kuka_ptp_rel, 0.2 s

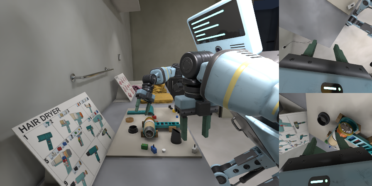R joints 140 26 -105 88 -66 49 -78, 604 -12 124, 18 54 -82, -67 -54 -50, 63. L joints 156 75 -93 127 -66 106 -14, 368 339 194, -1 0 -100, -94 -35 1, 58. Torso joints 291. Base. Camera 441 748 424, 21 -95 -23, -98 -21 -5

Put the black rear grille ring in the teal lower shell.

R: PTP_REL {A1 3.92, A2 -6.24, A3 -4.36, A4 -0.68, A5 -9.71, A6 1.80, A7 -0.83}
